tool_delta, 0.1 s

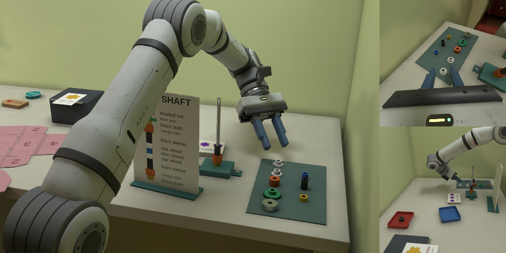R 200 432 943, 27 64 -72, -93 0 -36, 36. Camera 483, 0 38 92, 100 0 0

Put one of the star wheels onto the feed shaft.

R495500519499500501500
